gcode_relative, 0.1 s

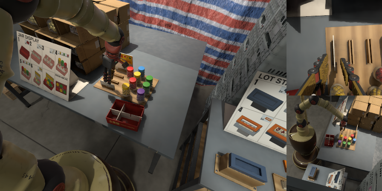R 533 240 104, -4 26 -97, 99 14 0, 30. Base. Camera 136 -225 632, 57 33 -76, 54 -84 4

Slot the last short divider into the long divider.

G91 G1 X0.1 Y0.0 Z-7.5
